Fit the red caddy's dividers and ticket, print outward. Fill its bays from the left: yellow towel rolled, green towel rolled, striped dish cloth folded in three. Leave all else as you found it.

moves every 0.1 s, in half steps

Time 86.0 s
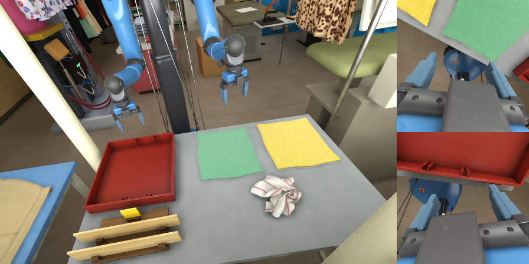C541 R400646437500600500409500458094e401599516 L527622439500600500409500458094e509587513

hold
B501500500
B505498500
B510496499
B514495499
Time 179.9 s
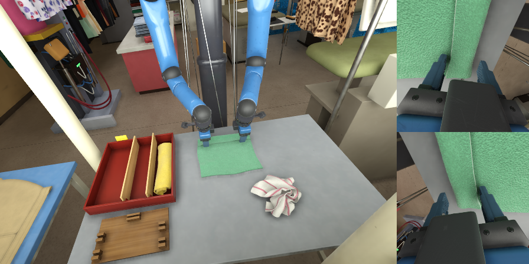C541 R489672428498595531506531405060e454603480 L534672430498595531494468595060e560603487

R501462498462500498488 L498460499463500496489
R498458521458500497500 L498456521458500497500
R497460542460500498480 L498460540458500497480
R497468546468500499500 L498470544467500498500
R498480540477500498500 L498480540478500500500
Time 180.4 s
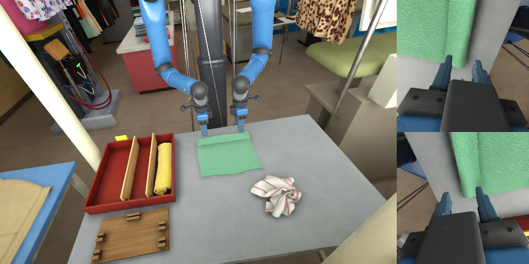C541 R489661434500600497506497400040e441602500 L534661437501600496494504600040e574598507

R498492521488500498500 L500490522489500500500
L500498504
hold
hold
hold
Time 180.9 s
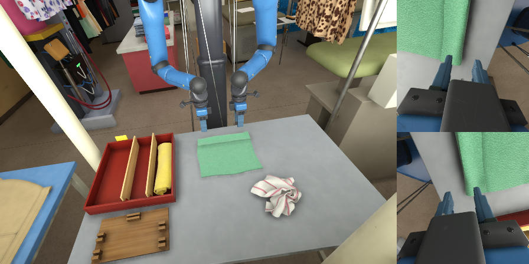C541 R489660437501600492506492401040e438601504 L533660439501600491494509599040e579596510

hold
hold
hold
hold
R502500501 L501502498
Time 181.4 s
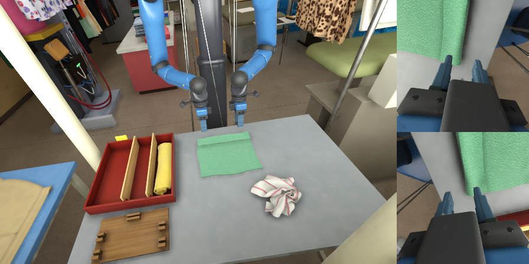C541 R489660437501600492506492401040e438601504 L533660440501600491494509599040e579596510

R502500501
hold
hold
R498516493496500500500 L501514496496500500500
R499534487491498501500 L501532492491498501500
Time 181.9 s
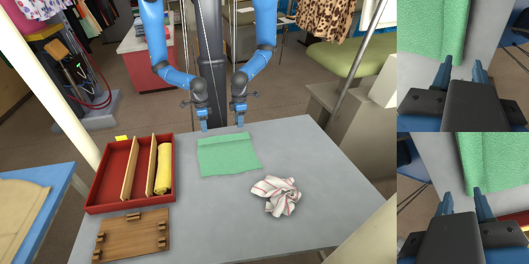C541 R489662436501600490506490401040e438601504 L534661439501600490494510599040e579596510

R498550482489496500500 L498550489489496500500
R499560480487496499500 L499560487487496499500
R499558487490498498500 L499556491
R500546496494500498490 L500546496496500500491
R500524500 L500526500
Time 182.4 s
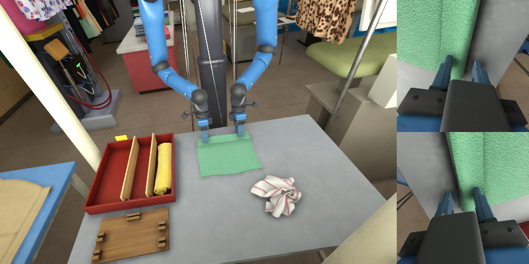C541 R488676433502598482508482402040e438601503 L533676437501598482492518598040e579596508

R500506500500500500481 L499506502500500500481
hold
R501506496500500500476 L501504498502500501486
R500504500502500501500
R497504501502500501493 L502504501502500501494
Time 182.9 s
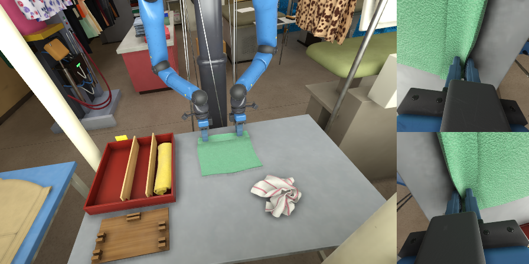C541 R489676433501598482508482402013e438601503 L533676437501598483492517598013e579596508

R498504499502500501500
L504506501503500499497
hold
R497508501504500501497
hold
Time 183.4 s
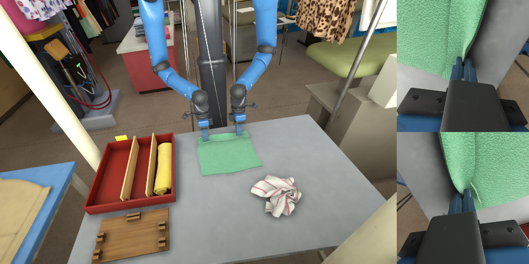C541 R489676432502598483508483402005e438601503 L533676436500598483491517598005e579596508

hold
L506508502503500499506
hold
R495510502502500501505
hold
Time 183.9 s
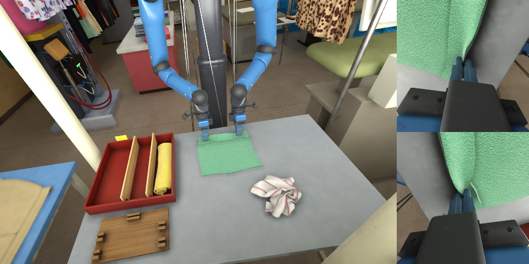C541 R489676432502599483508483402005e438601503 L533676436500599483491517598006e579597508

hold
hold
hold
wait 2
R496500499507500503500 L506498500510500497500
R498488495516500504500 L506486496518500498500
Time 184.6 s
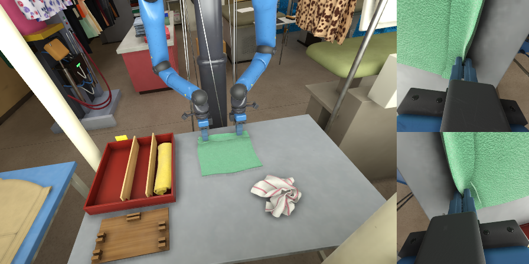C541 R489675432501599486509486401005e439602502 L533675436501599487492513599005e578597508

R498474489528500504500 L505472487528500500500
R500462478537500504500 L504462478535500503500
R502468467542500503500 L501470468542500503500
R502482460545500505500 L502484460544500502500
R504496456543500506500 L505496455542500503500
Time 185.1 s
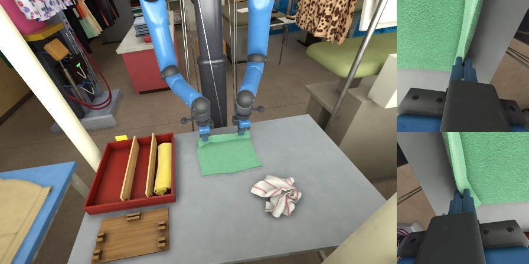C541 R489668424498597522508522403005e452603485 L534668428498598522491478597005e563602493

R505506455536500505500 L506506455537500504500
R504516456531500503500 L505516459532500501500
R503522465525500501500 L502522467525500501500
R501518487518500503500 L501520485519500501500
R499512504510500502515 L501512503510500502515
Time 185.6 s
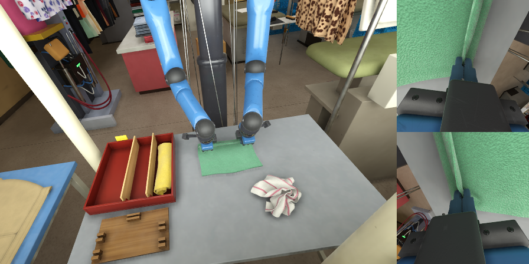C541 R490673416496589546507546411005e462598460 L535673420496589546492454588005e556603470

R498506506500500500500 L500504504500500500500
R499500497494500500533 L501500498494500498533
R501500492494500500500 L501500492494500500500
R502500490494500500540 L502500490494500500540
R500498489492500499534 L501498487492500499533
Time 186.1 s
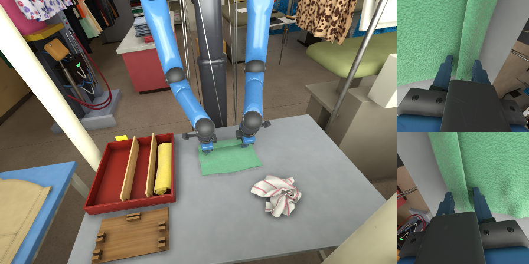C541 R490673415496591541508542409044e462599461 L535673419496591542492458590046e556603470

R500496489489500500523 L500496489488500498521
R501490492481500499500 L501486492479500498500
R502480494471500497500 L500476496471500497500
R501468498463500496500 L501468498465500497500
R500464506461500496487 L500466504463500496487
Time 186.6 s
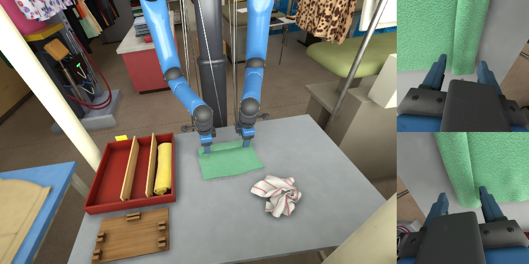C541 R490667413498598517508517402060e458602472 L535667417498598518491482598060e558603481

R498464527463500496500 L497464525461500496500
R496466544465500497481 L495466545463500496481
R496474544471500497500 L497474546473500498500
R497482535482500497500 L498482533483500500500
R497492518492500499500 L498492516492500499500
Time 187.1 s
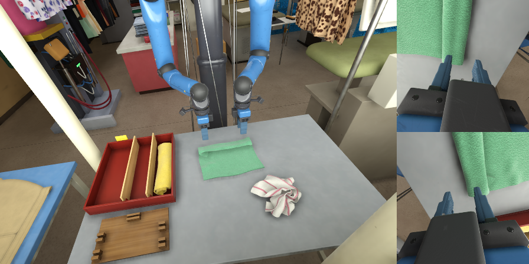C541 R489660423500600491508491401041e447603494 L535659427500600492491508599041e569600502

hold
L499502497500500500500
hold
hold
hold
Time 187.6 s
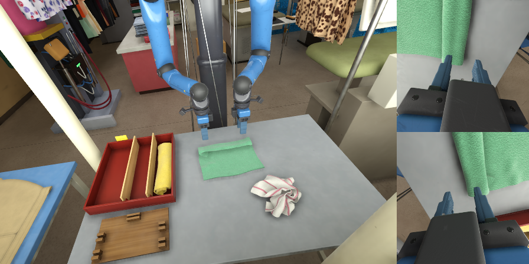C541 R489660422500600491508491401041e446603495 L534660426501600491491509599041e570600503

hold
hold
R501516492496496499500 L500516496496498499500
R502532484492492499500 L499534491492494499500
R500548477490490498500 L498550489489492500500
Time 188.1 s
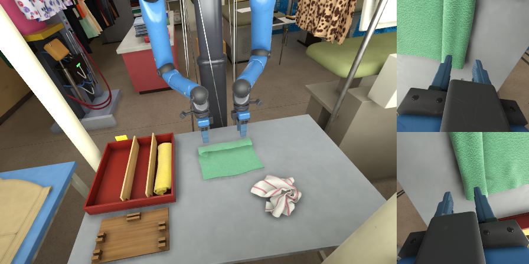C541 R490665420501599488512488402041e446603495 L534665425501599487488513598041e570600503

R501558475488490498500 L498560489489492500500
R499558485490494498500 L498558493492494499500
R500546494494498500490 L499546497494498498491
R501526498 L498524499498500499500
R500508500500500500481 L500506500500500500481
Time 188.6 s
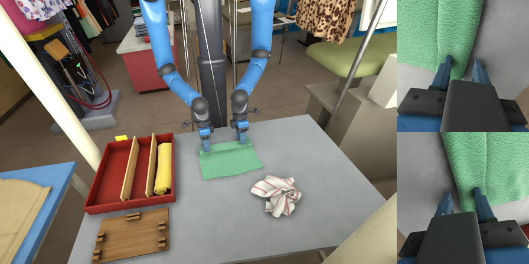C541 R490676417503598482516481403041e447603494 L534676424503598482485518597041e570600502

L500504500
R499504502502500501477 L500504500502500501473
R499506504504500501500 L501504503504500501500
R499508504504500500493 L502506505504500501493
hold
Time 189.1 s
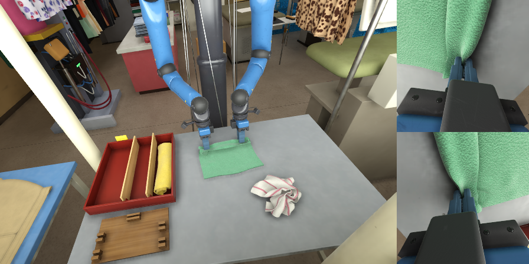C541 R490675416504598482515482403006e447603494 L534676424502598482485518597007e570600502

R497508503504500501500 L501508503504500500497
R497508503
R499508504504500501497
hold
R497508503504500501500
hold
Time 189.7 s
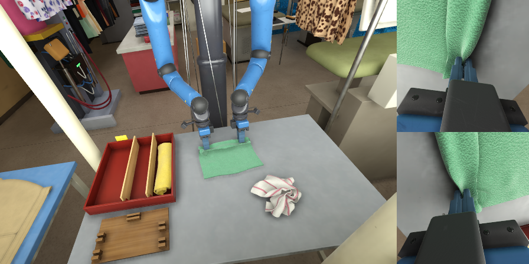C541 R490675417503598483516482403004e447603494 L534676424503599483485517597006e570600501

hold
R498500499507500503508 L502498501506500500500
R500490496514500503500 L503488497512500502500
R500476489522500504500 L502476488522500504506
R501462481528500506500 L503462480529500503500
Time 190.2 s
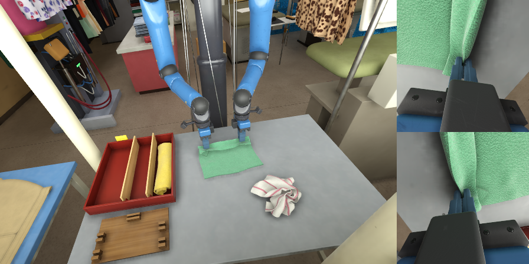C541 R490672415501600494516494401005e450604489 L534672422500600495485505599005e567601499

R505464470532500506500 L505464470533500504500
R506474462536500505500 L506474462536500505500
R509486454538500506500 L508486456538500506500
R509494450538500508500 L508496452536500505500
R507504453534500507500 L507506453535500505500
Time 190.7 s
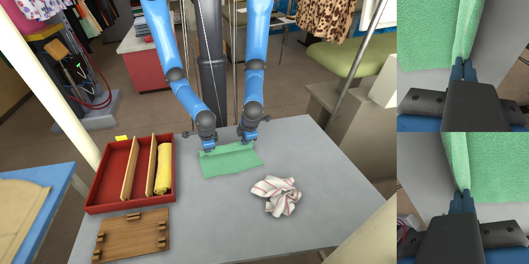C541 R492667403495596528515528405005e462599463 L536667411495596528485472595006e557603475

R507514460530500505500 L507514460531500503500
R505518470524500505500 L505518470525500503500
R505520476518500503500 L505518476518500503500
R503518482513500501516 L503516480512500502516
R501506487504500501500 L501508485
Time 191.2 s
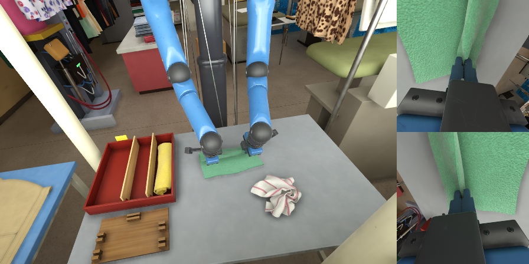C541 R493672396493589546514546413005e471585437 L537672403493588546486453587007e554599453

R499500491496500500535 L502502490496500499534
R501500492492500499500 L502498490492500499500
R500498494492500499532 L501496492490500498530
R503496493490500498500 L501496492490500498500
R502494490486500497506 L501494492486500497506
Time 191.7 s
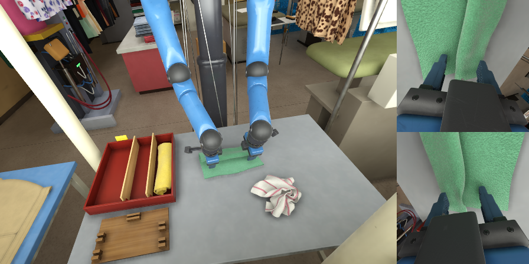C541 R493671393494592538515539409060e470587439 L537671400494592539486461591060e554600454

R502484490478500496500 L501484492476500495500
R500474496468500494500 L502472494468500494500
R499466504462500494500 L502466501464500495500
R499464515460500493487 L498466512459500495487
R496470533459500495500 L493470534460500493500
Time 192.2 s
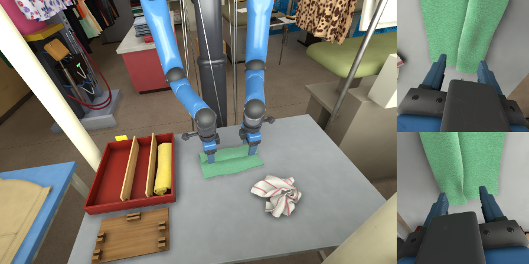C541 R493663394499600506516506402060e462598460 L537663401499600506484493599060e556603472

R494478545464500495483 L493476547464500495483
R493484540472500496500 L495484541472500496500
R496490528482500497500 L496490526482500497500
R499496515 L498496512
hold
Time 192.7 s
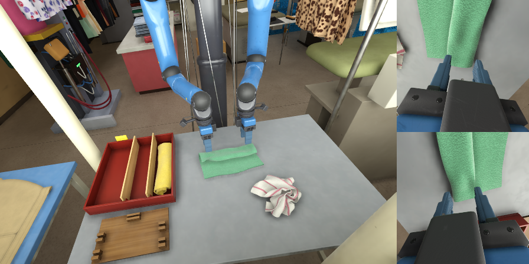C541 R492660402502599487516487402043e454603480 L536660409502599488485512598043e562603491

hold
hold
hold
R499500502
hold
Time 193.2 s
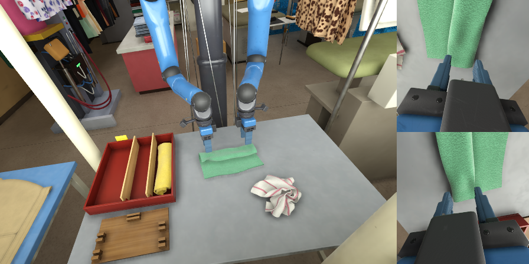C541 R492660402502599488516488402043e454603480 L536660409502599488485512598043e562603491

hold
hold
R496514505494500498500 L496516505494500498500
R494530510488498498500 L494532510488498498500
R492546516484498496500 L492544516484496498500
